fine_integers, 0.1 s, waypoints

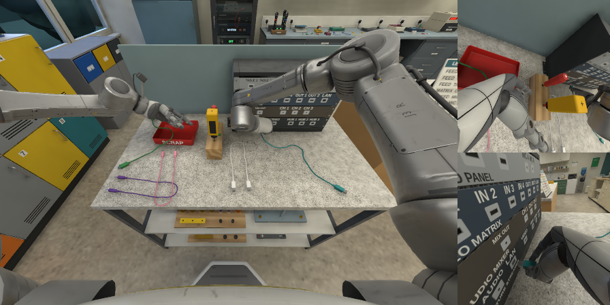R 729 -152 930, 62 0 -78, -1 -100 -1, 4, tips 16 35 135, 18 62 135, 7 49 68, -11 47 60. L 620 170 1038, -31 -85 -43, -81 0 59, 74, tips 9 10 133, 17 -112 134, 6 -47 80, -11 -43 72. Base. Head 0 48. Camera 135 2 1410, 67 0 -75, 0 -100 0
72885,-15201,92992,-29629,202,-10371,371,1601,3537,13462,1810,6197,13518,730,4859,6776,-1102,4682,6032,61973,17000,103766,16651,-11592,3239,7363,874,1013,13300,1672,-11210,13419,639,-4729,8023,-1095,-4317,7173,0,0,0,12,8361

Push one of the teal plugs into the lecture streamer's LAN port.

73692,-15222,92631,-29407,1007,-11128,0,2300,5136,12968,1949,4684,12995,711,4863,6767,-1100,4679,6040,61963,16972,103749,16681,-11597,3206,7379,876,1001,13306,1704,-11240,13481,627,-4701,8109,-1097,-4317,7164,3,-50,-1,14,8333
